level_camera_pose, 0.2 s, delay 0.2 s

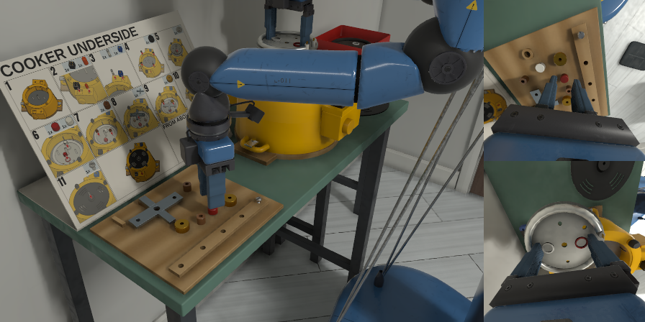R 108 347 1091, 0 100 1, 79 0 -62, 87. L -53 477 638, 0 100 0, 39 0 -92, 30. Base. Camera 520, 0 54 84, 100 0 0
R527587523500600501579500438087 L487619409500600500539500408030 B500500500

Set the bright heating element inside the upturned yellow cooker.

R526587498500600500579500438077
